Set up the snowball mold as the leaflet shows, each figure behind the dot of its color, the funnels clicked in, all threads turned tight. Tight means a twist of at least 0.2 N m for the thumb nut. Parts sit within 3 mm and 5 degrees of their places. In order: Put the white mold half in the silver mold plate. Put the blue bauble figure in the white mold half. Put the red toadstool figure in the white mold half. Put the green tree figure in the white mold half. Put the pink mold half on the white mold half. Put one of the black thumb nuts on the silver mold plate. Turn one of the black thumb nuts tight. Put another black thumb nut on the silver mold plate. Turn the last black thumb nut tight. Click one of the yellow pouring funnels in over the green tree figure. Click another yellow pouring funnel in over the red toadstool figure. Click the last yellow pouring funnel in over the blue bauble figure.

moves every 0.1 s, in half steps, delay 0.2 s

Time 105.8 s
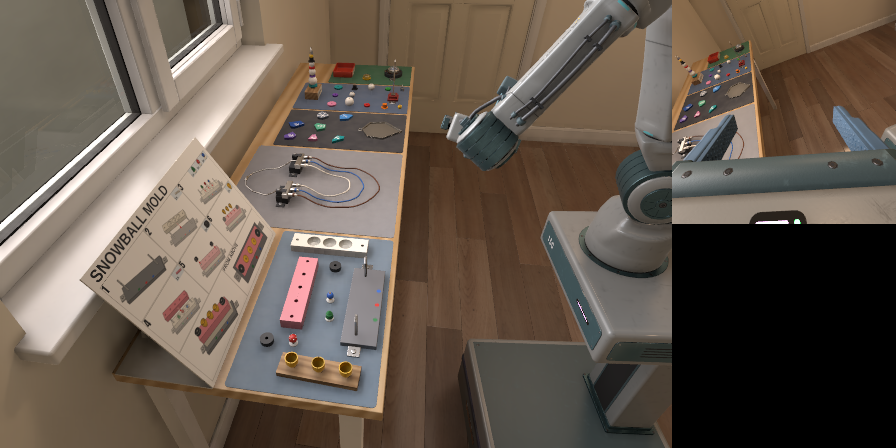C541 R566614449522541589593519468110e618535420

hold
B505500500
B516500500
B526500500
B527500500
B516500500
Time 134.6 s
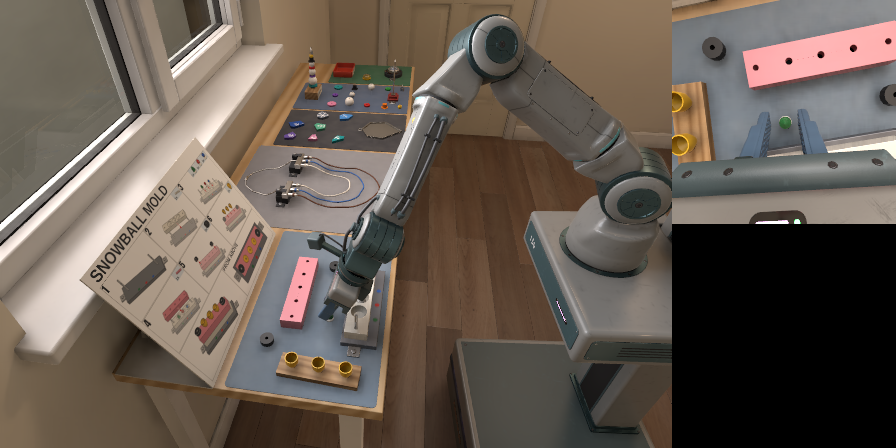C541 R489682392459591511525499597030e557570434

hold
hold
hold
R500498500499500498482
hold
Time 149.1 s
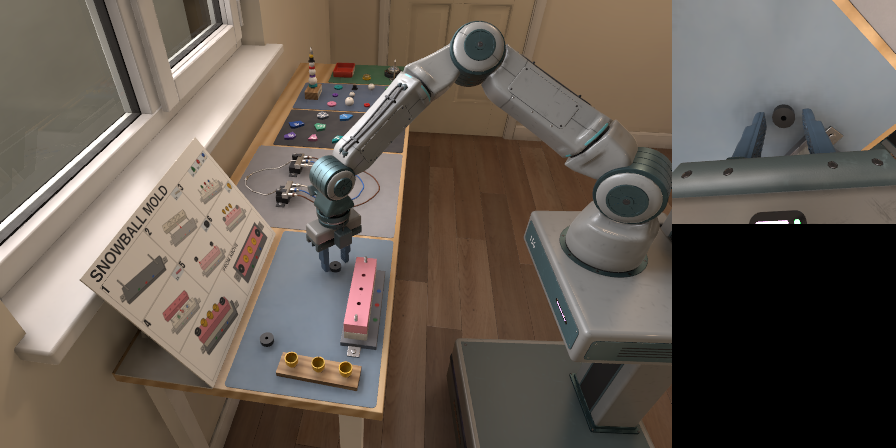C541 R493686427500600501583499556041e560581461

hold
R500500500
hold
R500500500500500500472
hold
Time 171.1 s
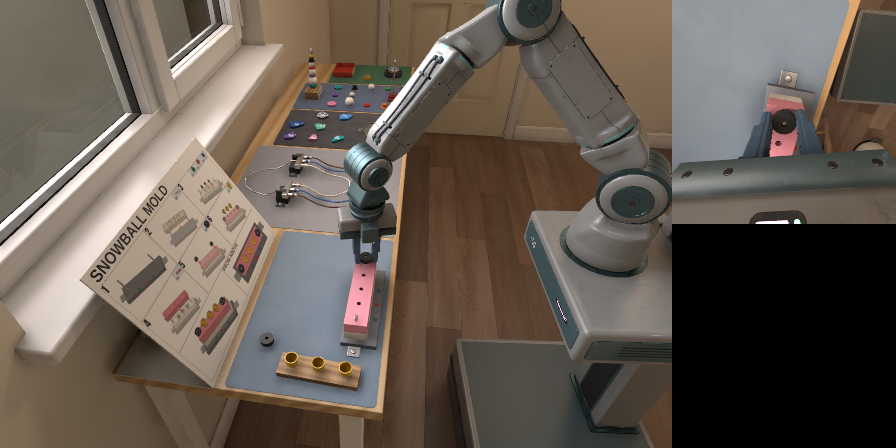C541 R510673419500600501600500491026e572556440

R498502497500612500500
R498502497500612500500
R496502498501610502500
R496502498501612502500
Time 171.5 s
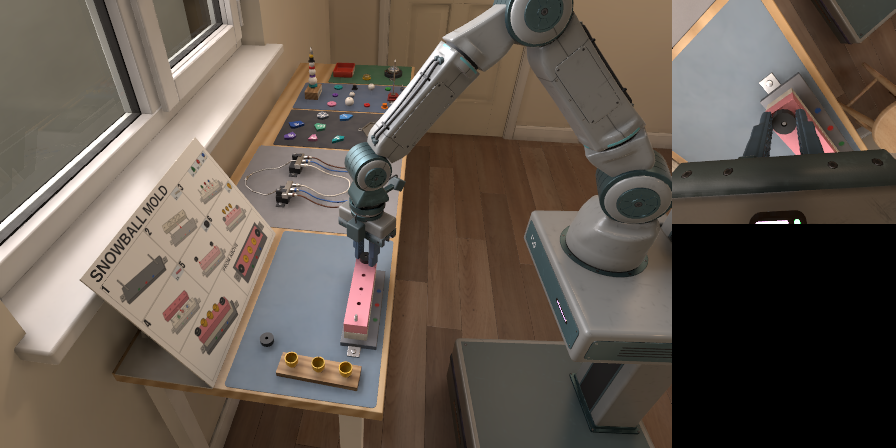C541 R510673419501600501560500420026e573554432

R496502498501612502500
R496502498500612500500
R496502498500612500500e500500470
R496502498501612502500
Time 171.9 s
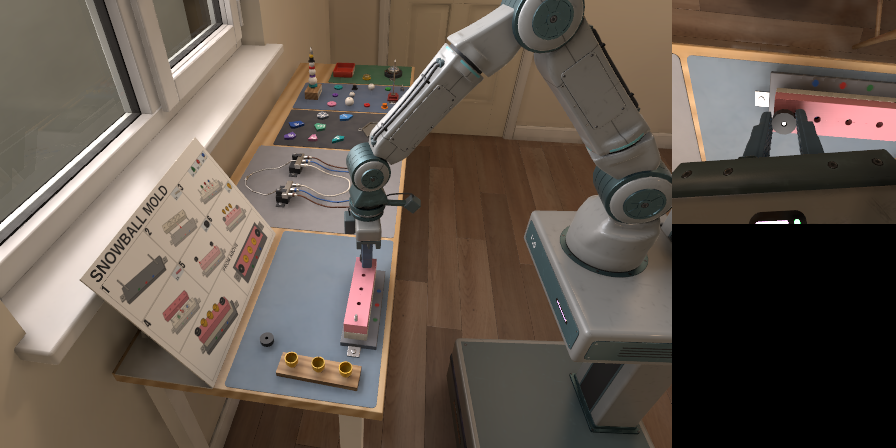C541 R510673419501600501481501402026e573553423

R497502500501612502500
R497502500501612502500
R497502500500612500500
R497502500500612500500
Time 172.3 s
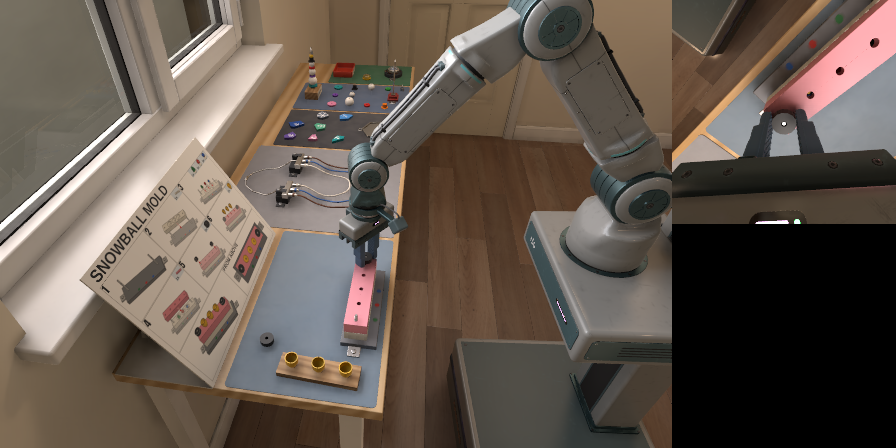C541 R510673419501600501414501449026e573553416

R497502500501610502500
R497502500501610502500
R497502500500612500500
R500502500500612500500
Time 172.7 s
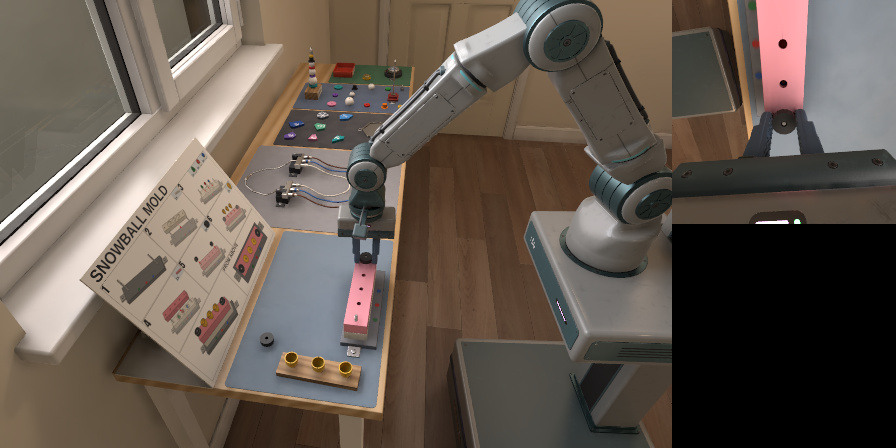C541 R510673419500600501408500538026e573553408

R500504500500612500500
R500504500500612500500
R500504500502612499500e498510464
R500504500502604499500
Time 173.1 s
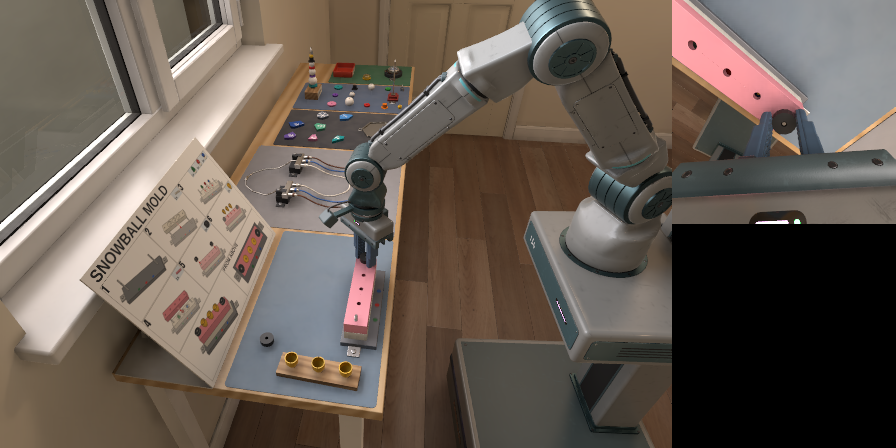C541 R510673419500600500457500590026e573555400

R499504498500566500500e497512467
hold
hold
hold
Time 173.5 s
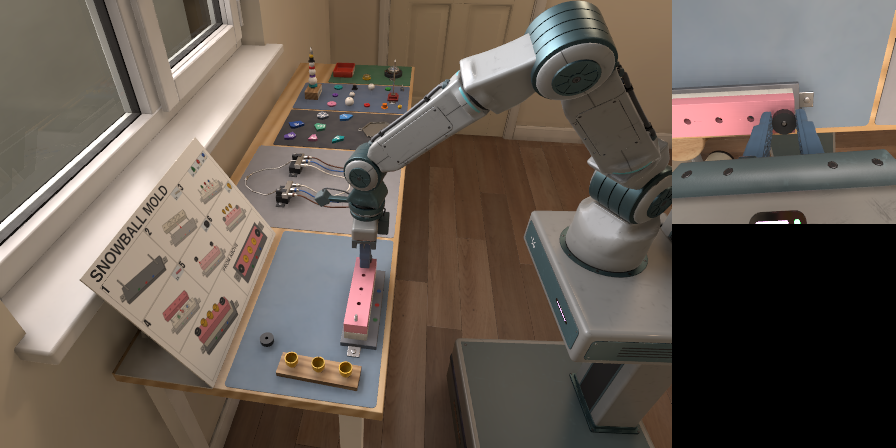C541 R510672419500600500517500599026e572557394

R500504497500500500510
hold
hold
R501500502
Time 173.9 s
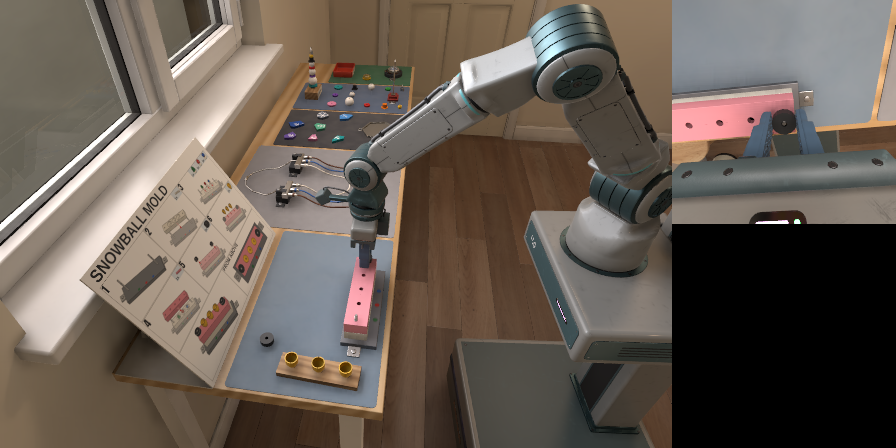C541 R510673419500600500518500598036e572557394

R501500502502474499500
R500500500500430500500
R500500500500398500500
R501498502500388500500
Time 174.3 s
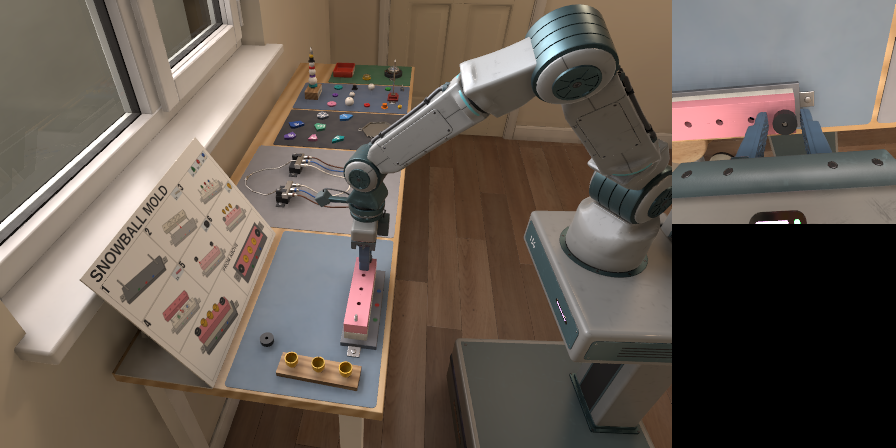C541 R510673418500600501503499600036e572556396

R500498500500388500500
R500500500500388500500
R500500500500388500500
R500500500499388498500
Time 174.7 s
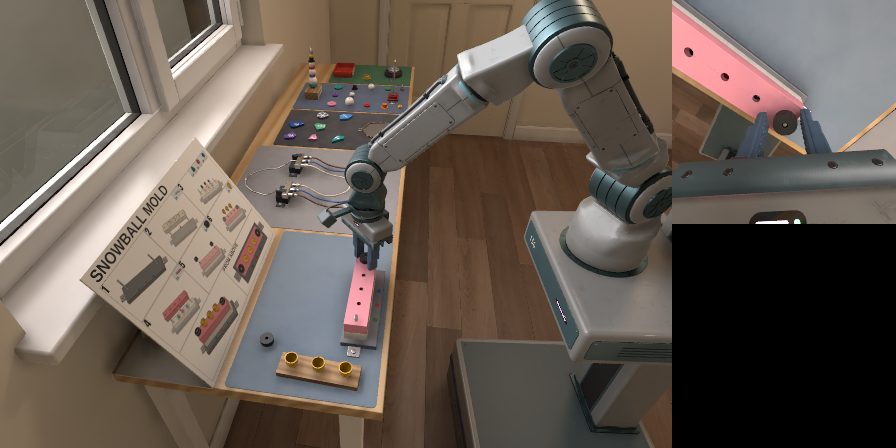C541 R510673418500600501429499570036e573554404

R500498500499388498500
R500498500500388500500
R500500500500390500500
R501500502500390500500
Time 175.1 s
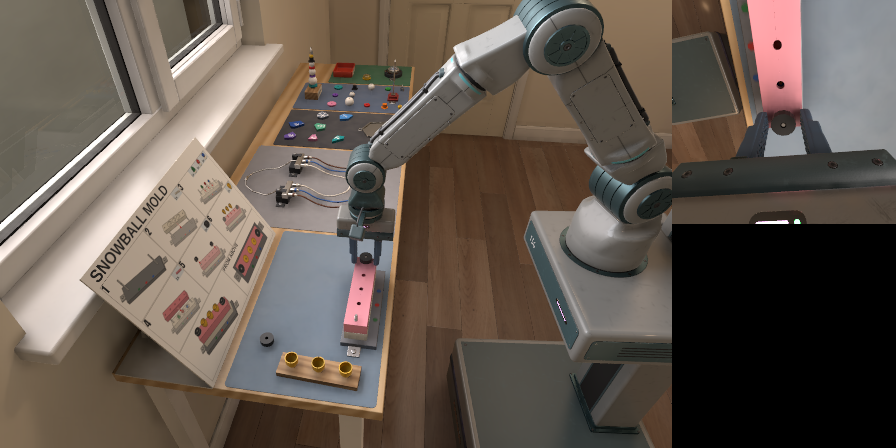C541 R510673418500600501401500483036e573553412

R500500503499388498500
R500498500499388498500
R500500500500388500500e500502543
R500500500500388500500
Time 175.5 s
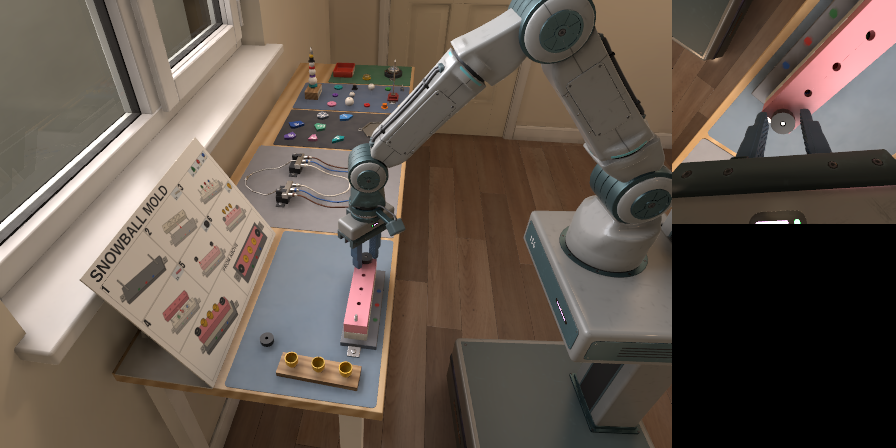C541 R510673419501600501438501422036e573553420

R500500500500388500500
R500500500500388500500
R500500500500388500500
R500500500500390500500
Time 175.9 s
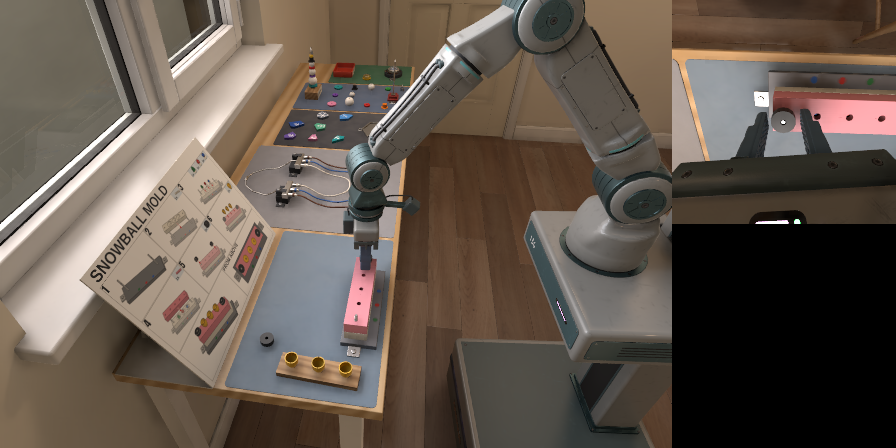C541 R510673418500600501517501401036e573553428

R500500500500390500500
R501500502500388500500
R501500502500388500500
R500498500500388500500
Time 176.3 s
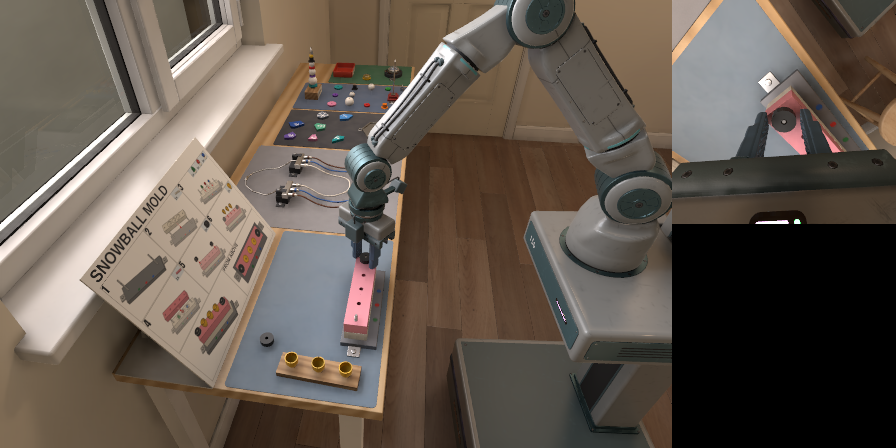C541 R510673418500600501584501446036e572555436

R500498500502388499500
R500500500502388499500
R500500500500390500500
R500500500500390500500e497522550
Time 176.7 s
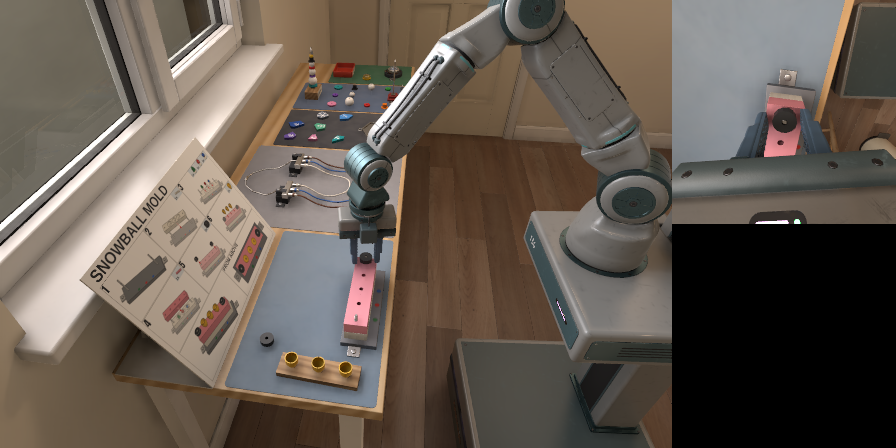C541 R510673418500600501593499537036e572558444

R500500500500388500500
R498500501499388498500
R500500500499388498500
R500500500500388500500
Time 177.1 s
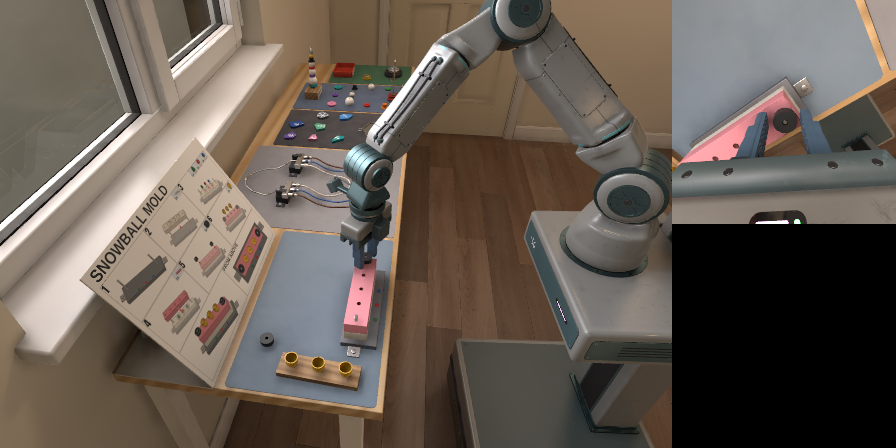C541 R510673418500600501545499590036e571563454

R501500502500414500500
R500500500500458500500
R500500500
hold
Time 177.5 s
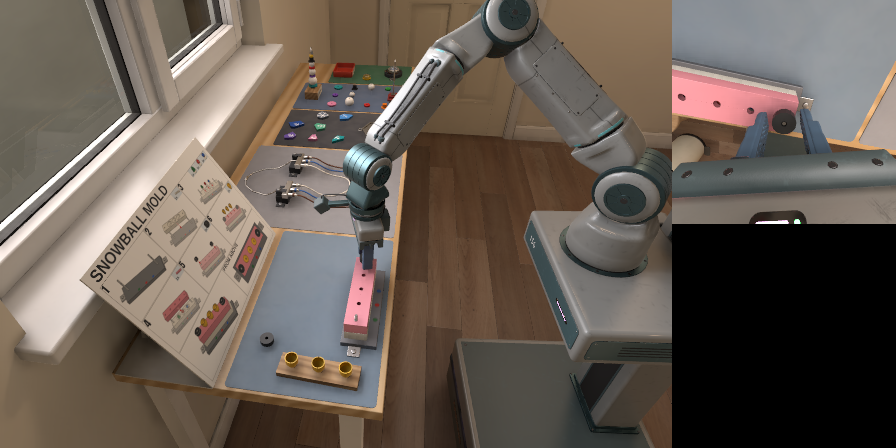C541 R510673419500600501477499597036e571567460

R500500500500500500477
hold
hold
R501500502
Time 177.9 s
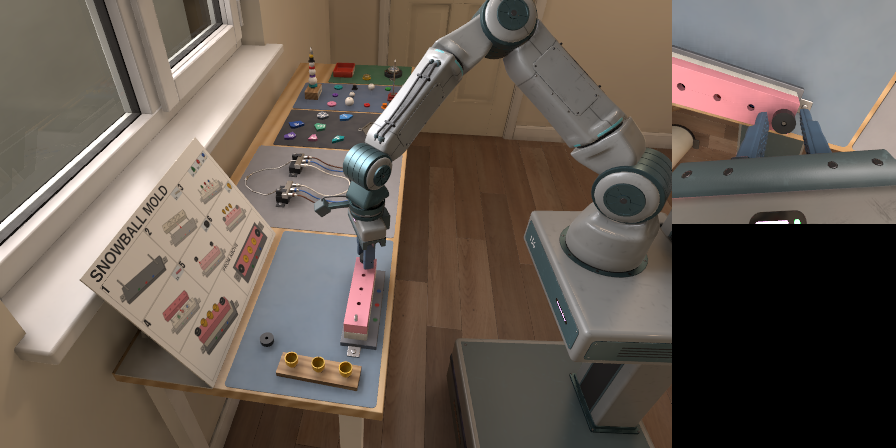C541 R510673418500600501475499597026e571567460

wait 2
R501500502500548500500
R500500500500594500500
R500500500500612500500
R500500500500612500500
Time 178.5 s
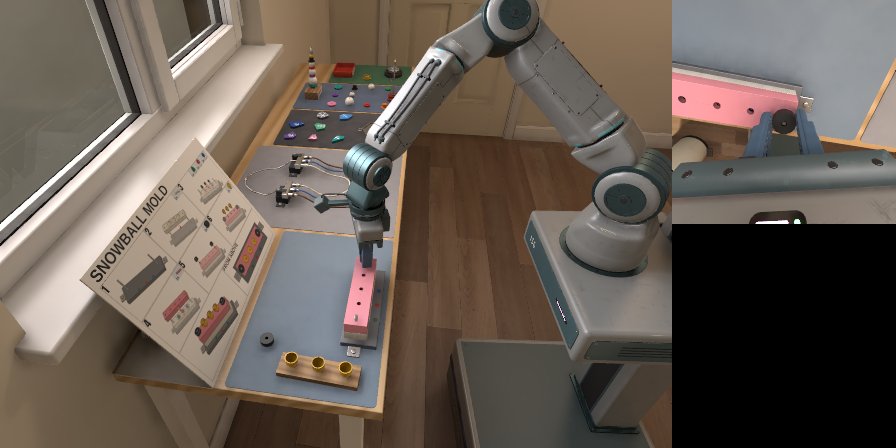C541 R510673419500600501508499600026e571564457

R500500500500612500500
R500500500500612500500
R499500498500612500500
R499502498501612502500
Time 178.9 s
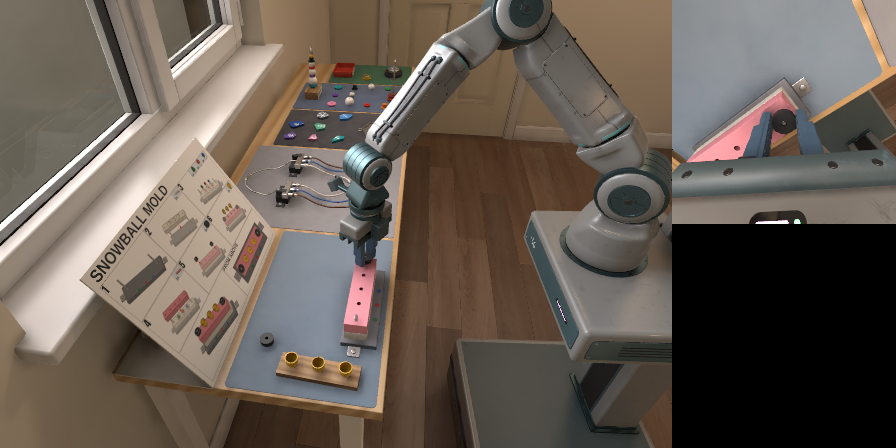C541 R510673419500600501586499552026e572559448

R499502498501612502500
R499502498500612500500
R499502498500612500500e500490467
R498502497500612500500
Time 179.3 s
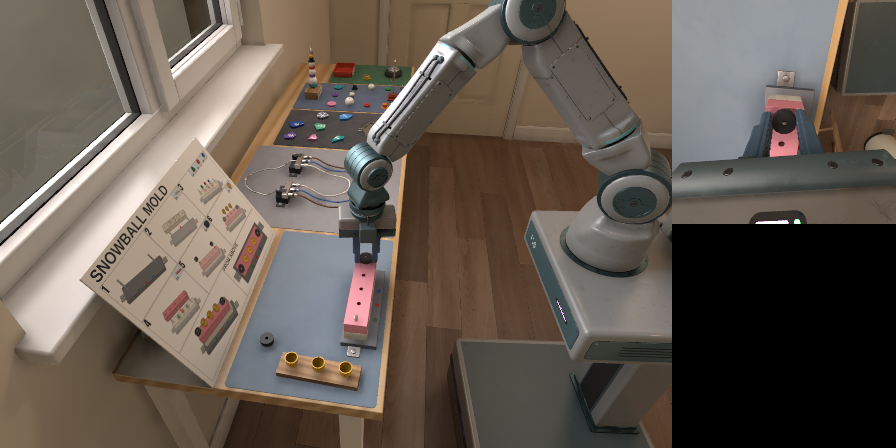C541 R510673419500600501598500481026e572555439

R498502497500612500500
R496502498500612500500
R496502498500612500500
R496502498501612502500
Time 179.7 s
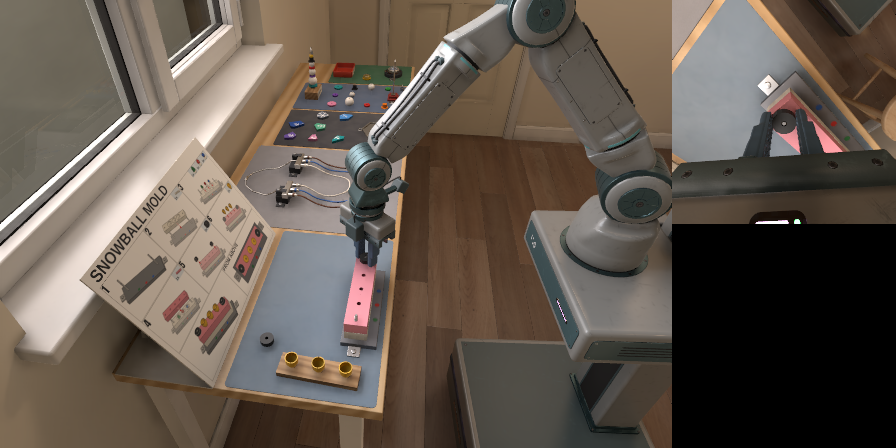C541 R510673419501600501551500414026e572554431

R496502498501612502500
R496502498501610502500
R497502500501610502500
R497502500501612502500
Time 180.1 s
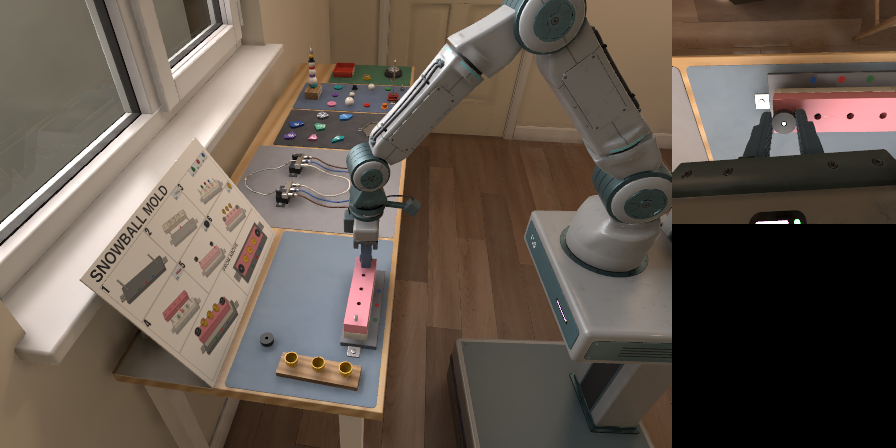C541 R510673419501600501471501404026e573553423

R497502500501612502500
R497502500501612502500
R497502500500612500500
R497502500500612500500
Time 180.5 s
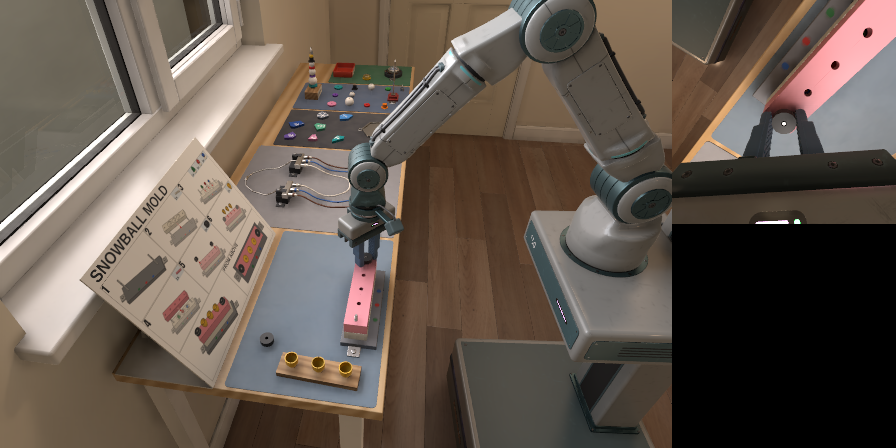C541 R510673419501600501409501458026e573552414

R498502501501612502500
R498502501501612502500
R499502498500612500500e499508468
R499504498500612500500
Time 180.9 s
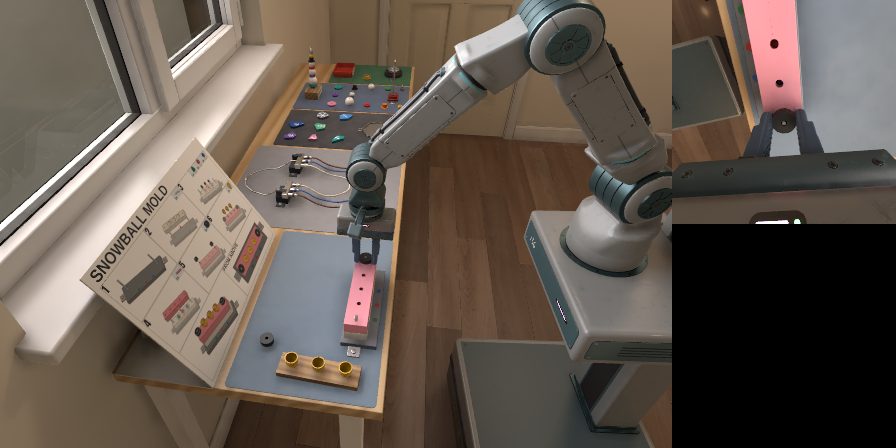C541 R510673419500600501408500539025e573553406

R499504498500614500500
R500504500500614500500
R500504500500614500500
R500504500502606499500
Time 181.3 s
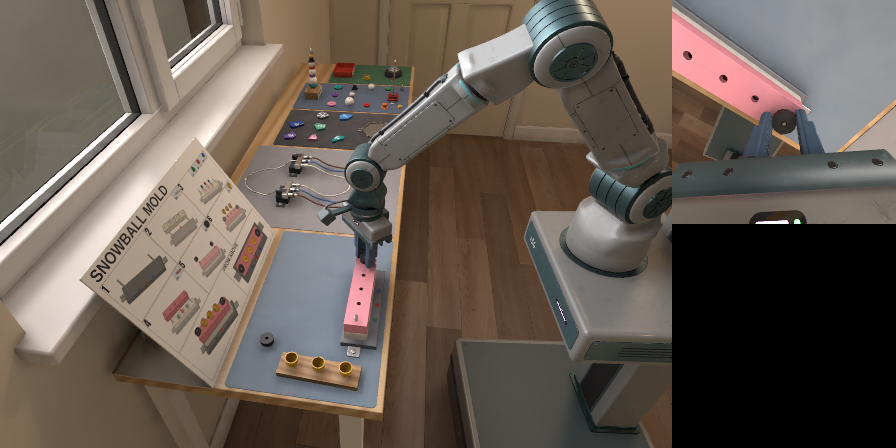C541 R510673419500600500466500594027e573555399

R500502500502568499500
R502502499500526500500
hold
hold
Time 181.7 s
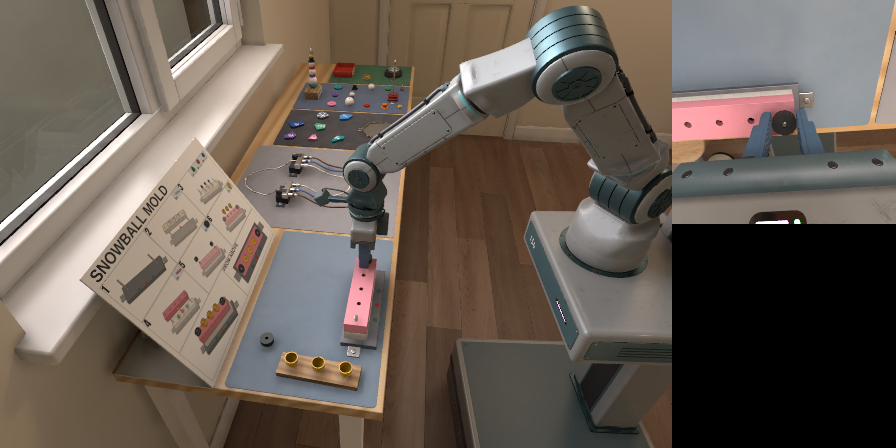C541 R509673419500600501517499599026e572557393

R503502498500500500510
hold
hold
hold
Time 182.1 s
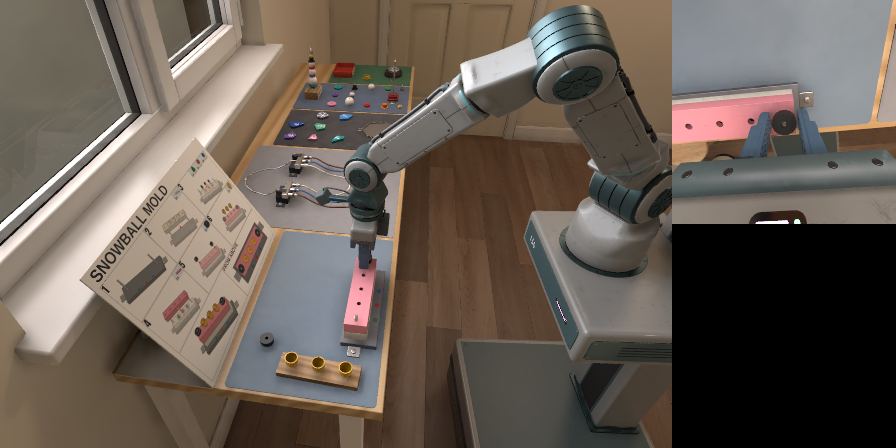C541 R510673418500600501517499599036e573557393

R501492502e502502489
R501474502e510498480
R488466491500478500500e509498486
R469472476500438500500e500500503
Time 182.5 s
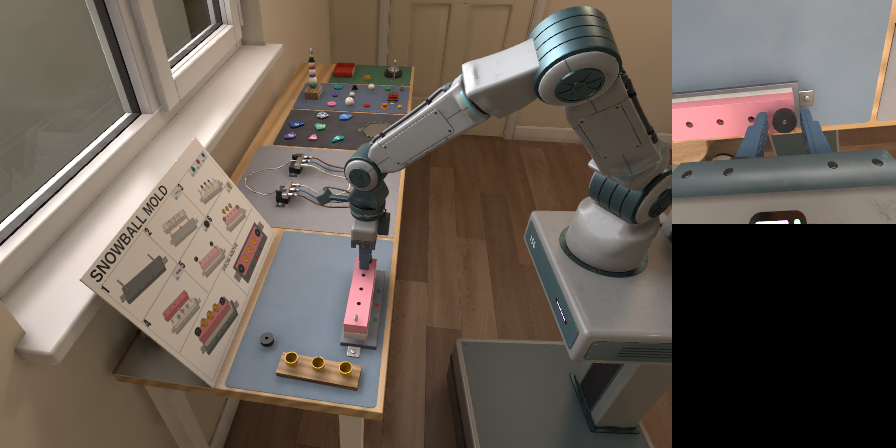C541 R510670419500600501517499599036e574557391

R457484463500410497500
R451492459500402497500
R450496457500400500500
R449498456498400501500
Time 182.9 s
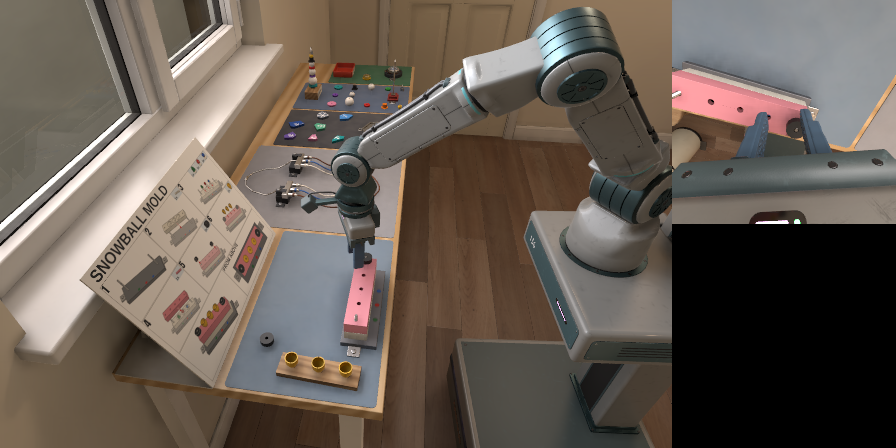C541 R500666411501600501452499588036e572558392

R449500456498402501500
R447502457500402500500
R447500457500400500503
R450500457497400500500
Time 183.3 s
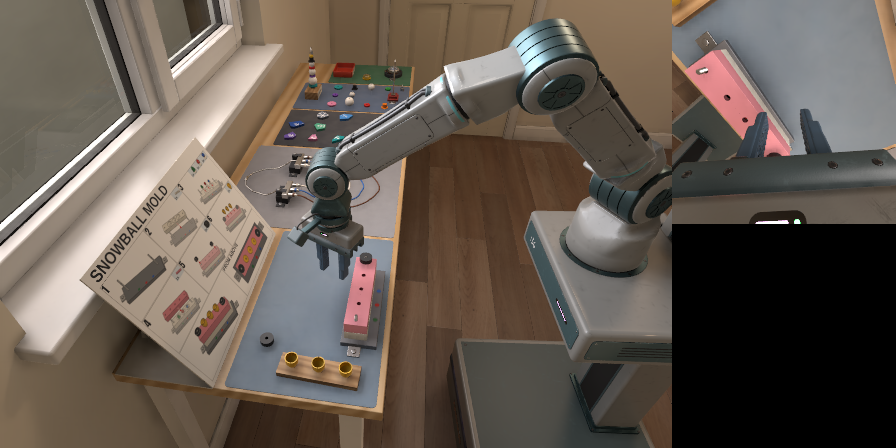C541 R490666402500600501409500541036e566563395

R450500457497400500500
R449500459500400500500
R449502456500402500500
R450504457498402501500
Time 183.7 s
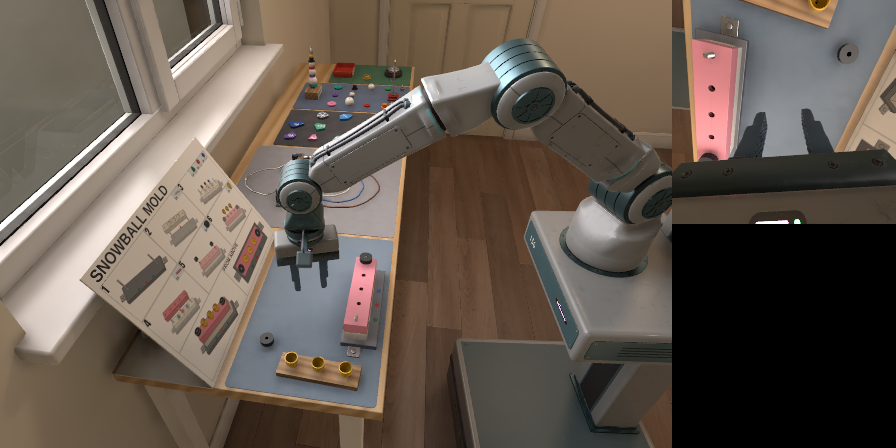C541 R479666393501600501406501467039e559570398

R450508457498400501500
R451512459498400501500
R454524462500400500500
R457536467500402500500
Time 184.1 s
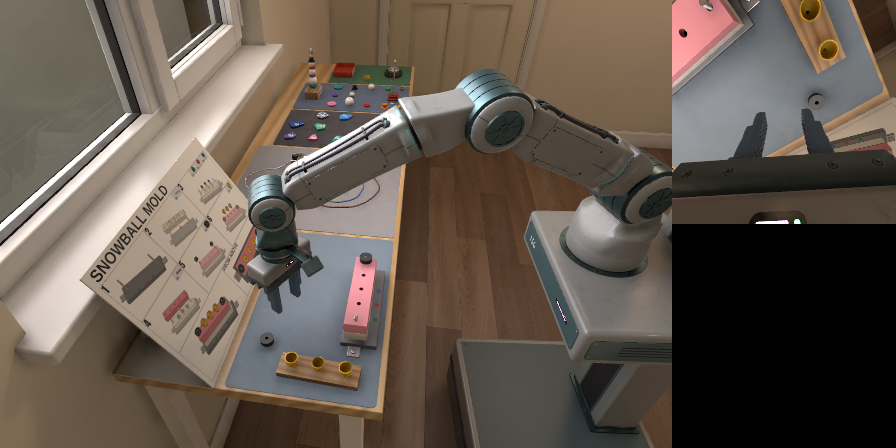C541 R468668384500600501453501412039e551582399

R468548474500404500500
R481556485498406501500
R490550493498428501500
R496536498500466500500
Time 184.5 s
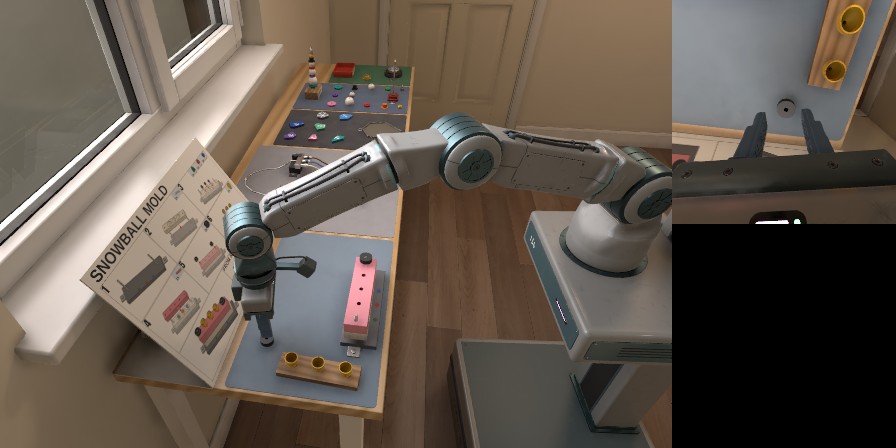C541 R461678378501600501523501403039e544598399

R500520497
R500508500
hold
hold
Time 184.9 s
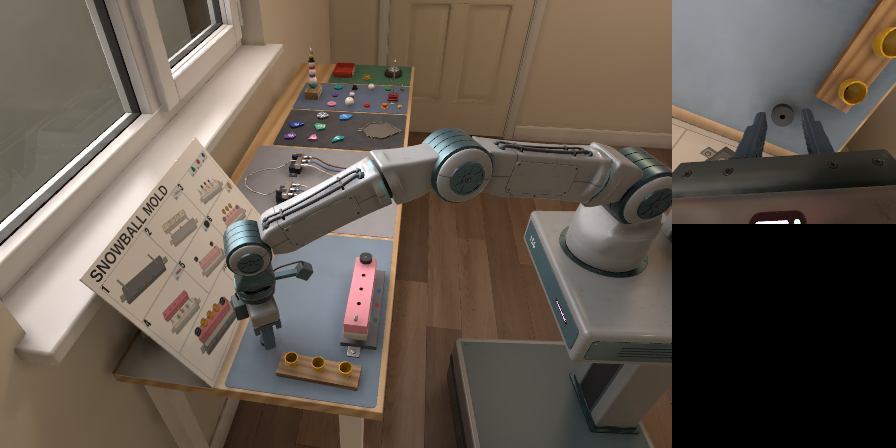C541 R461683378501600501538501407039e543601399

hold
R500506500
R498514501498498501500
R498520501
R498518501
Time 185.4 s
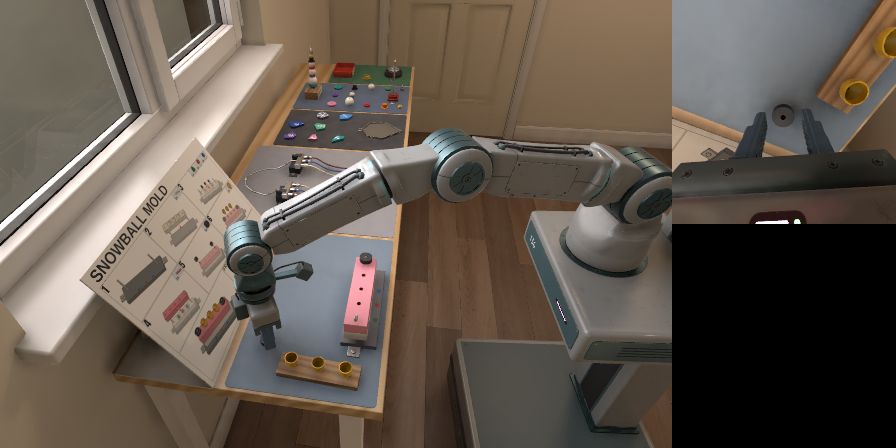C541 R461684378500600501538501407039e543602399

R500512500
hold
hold
hold
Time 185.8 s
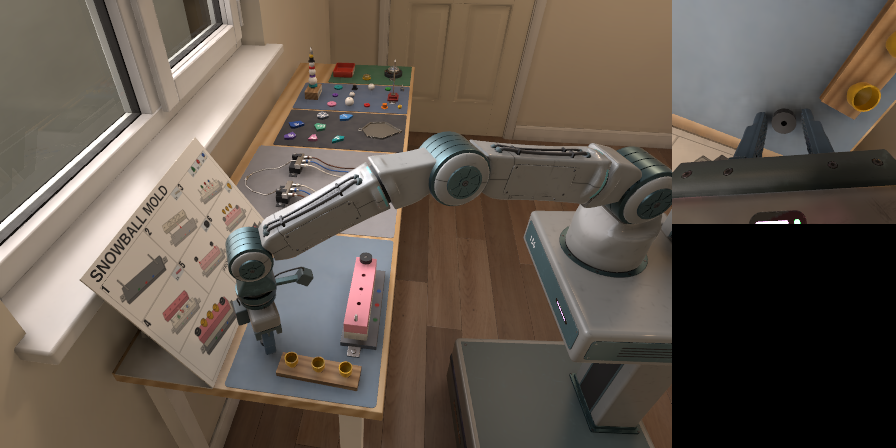C541 R461687378500600501538501408039e542603399

R500500500500500500474
hold
hold
hold
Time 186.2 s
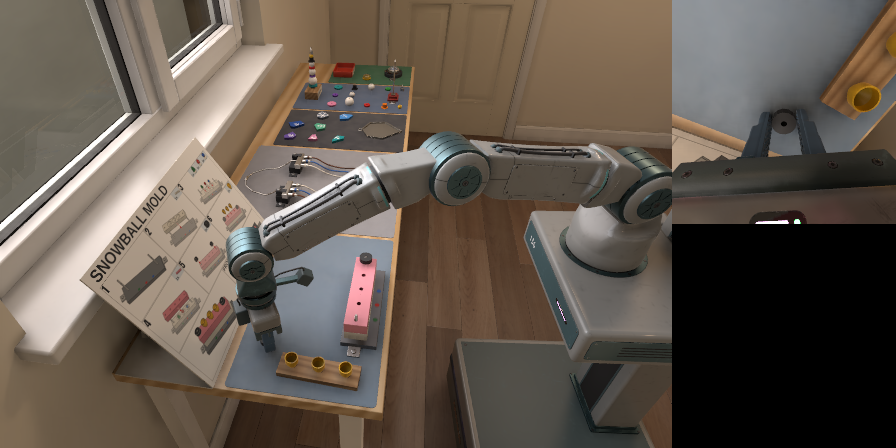C541 R461687378500600501538501408025e542603399

R500496500
R500484500
R500468500500494500500
R503454500500460500500
R506448501500422500500
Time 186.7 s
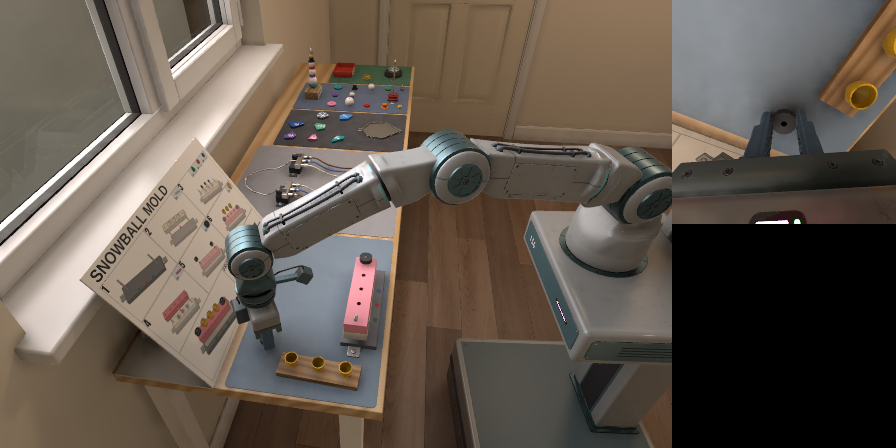C541 R461684378500600501540501408025e543602400

R513446500500406500500
R521450501500404500500
R531454501500402500500
R538460501500402500500
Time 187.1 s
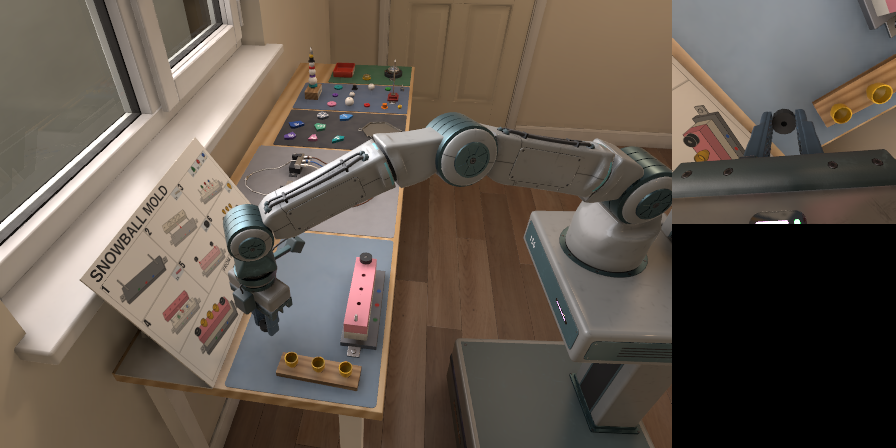C541 R463673378500600501587500450025e545593403

R546468501500402500500
R550478503500402500500
R555486503500402500500
R555492503500402500500
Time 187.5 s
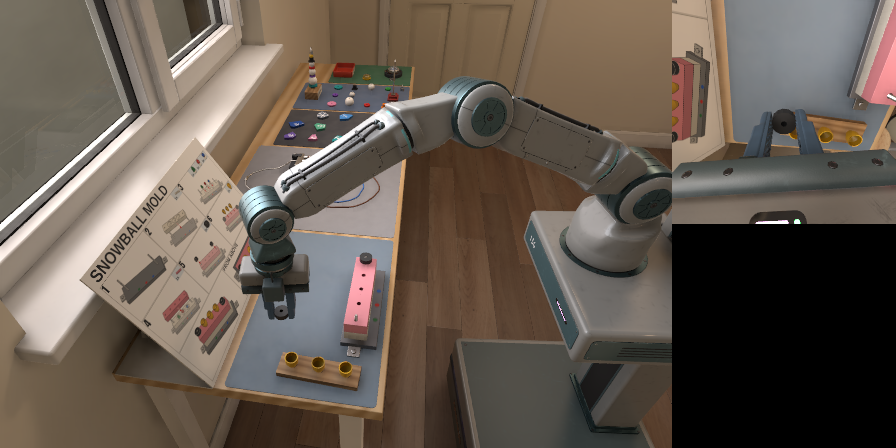C541 R474666378500600501595500530025e550580409

R557496502500402500500
R557498502502402499500
R557500502502402499500
R557500502499404498500
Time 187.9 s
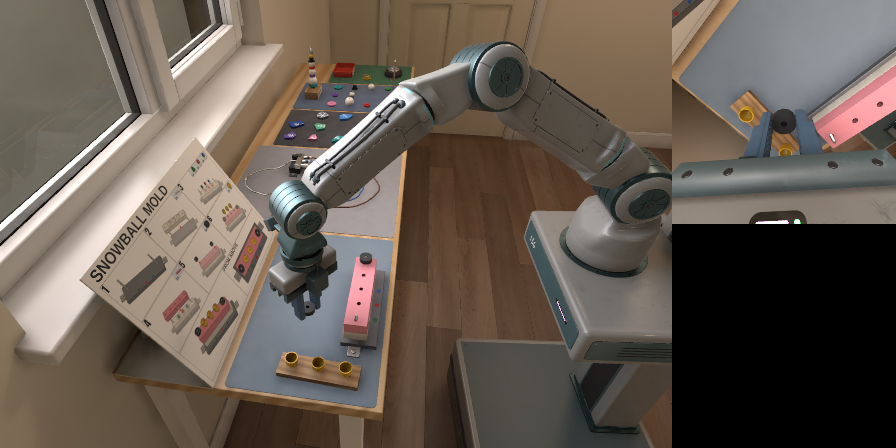C541 R485665379500600501558499581025e556571417

R555500503499404498500
R556502505500402500500
R555504503500404500500
R552508503499412498500
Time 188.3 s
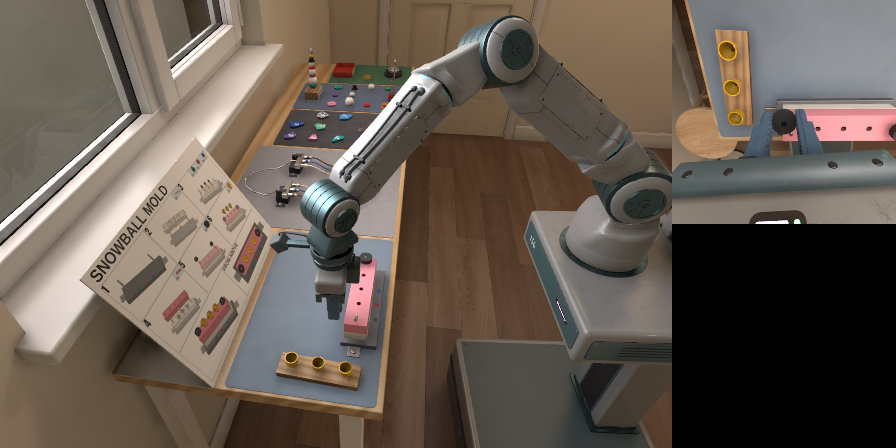C541 R498666379500600501480499598025e560565425

R531514501499444498500
R510518500
R500514500
hold
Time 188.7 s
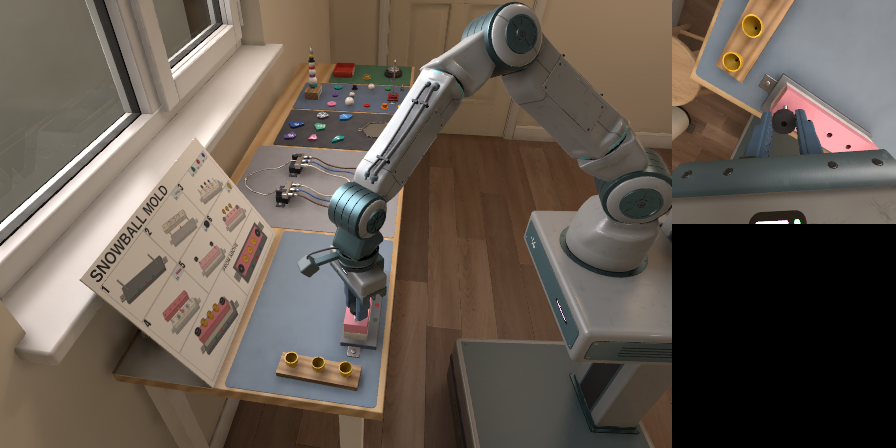C541 R504668380500600501449500586025e561565429

R500500500500500500500
hold
hold
R498500501
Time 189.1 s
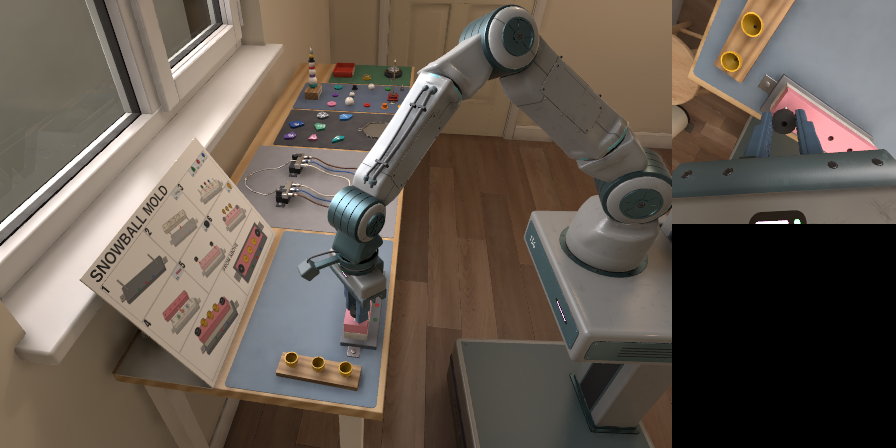C541 R504669380500600501449500586025e561565429

R497502502
hold
R500502500
R500506500
R500512500
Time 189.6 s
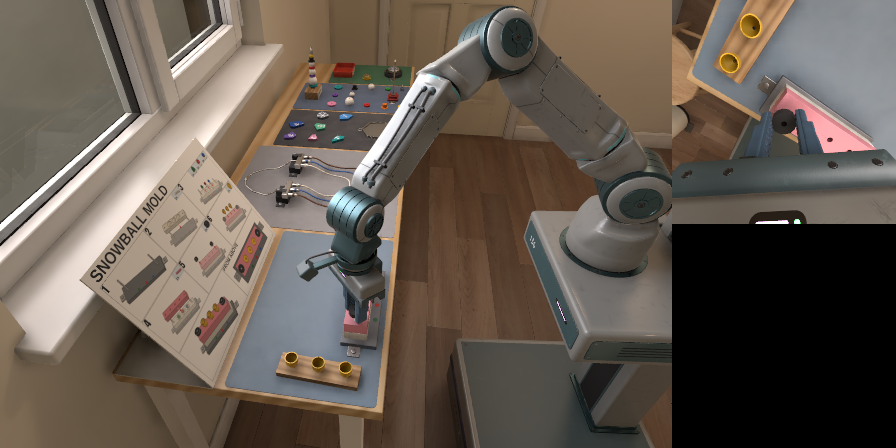C541 R503669380500600501449500586025e560565429

R500516500
R500518500
hold
hold
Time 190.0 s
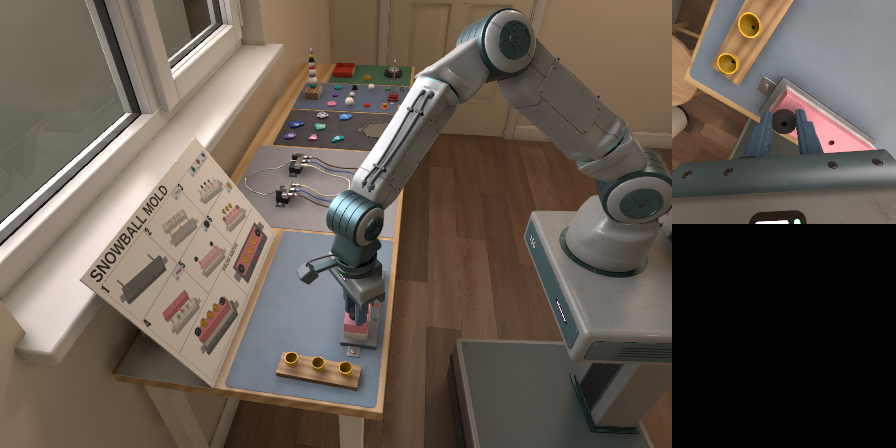C541 R504672380501600501449500586025e559567429

R500502500500546500500
R500502500500594500500
R499502498500612500500
R499502498500612500500
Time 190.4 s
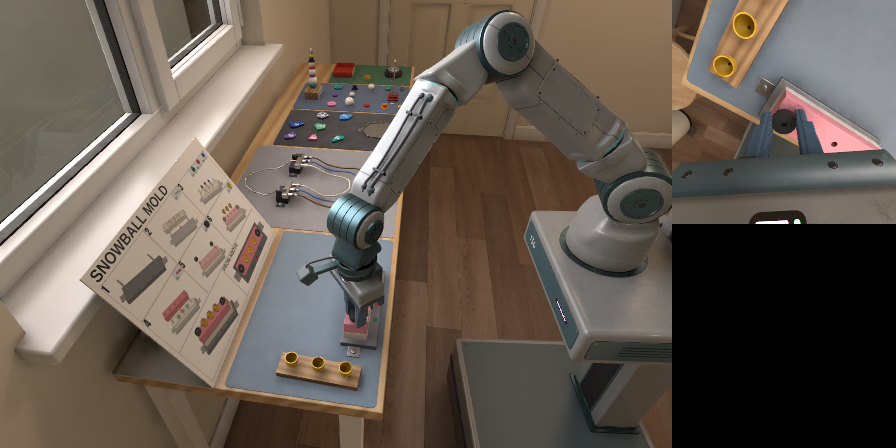C541 R504672380500600501470499595025e560565426

R499502498500612500500
R499502498500612500500
R499502498500612500500
R499502498500612500500
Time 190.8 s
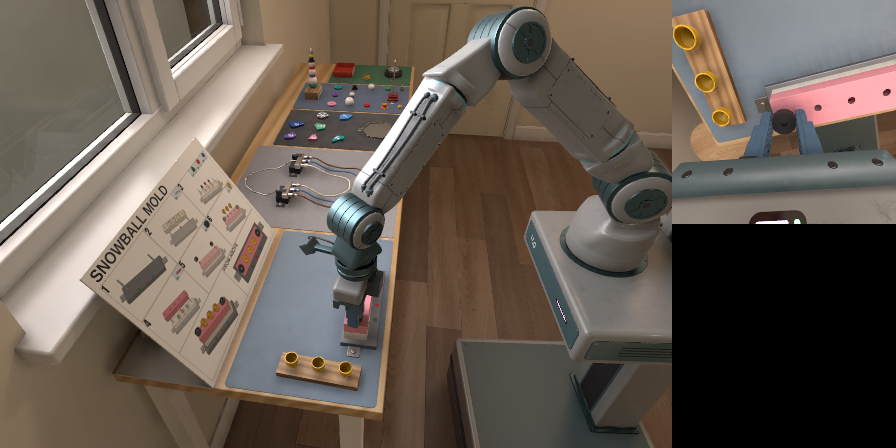C541 R504672380500600501551499586025e563562419

R499504498500614500500
R499504498500614500500
R499504498500612500500
R499504498500612500500
